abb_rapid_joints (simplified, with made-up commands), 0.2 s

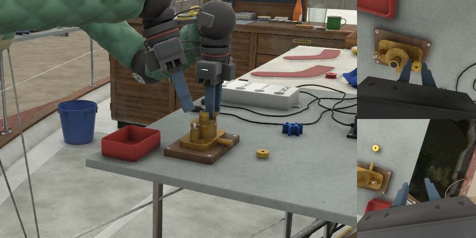R joints 70 52 -77 113 -121 80 37, 775 -212 163, 37 0 -93, 38 -91 15, 42. L joints 44 17 -46 97 -135 116 45, 758 40 80, 0 0 -100, 12 99 0, 25. Torso joints 772. Camera 1071 -1118 424, -31 90 -29, 94 33 2
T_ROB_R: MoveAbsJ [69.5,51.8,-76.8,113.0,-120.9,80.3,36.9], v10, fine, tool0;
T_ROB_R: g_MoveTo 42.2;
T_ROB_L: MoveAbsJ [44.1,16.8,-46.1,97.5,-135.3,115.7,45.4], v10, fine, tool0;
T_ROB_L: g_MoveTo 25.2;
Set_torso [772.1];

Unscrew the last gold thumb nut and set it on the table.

T_ROB_L: MoveAbsJ [43.7,16.4,-45.4,97.5,-135.8,116.1,73.7], v20, fine, tool0;
T_ROB_L: g_MoveTo 0.0;
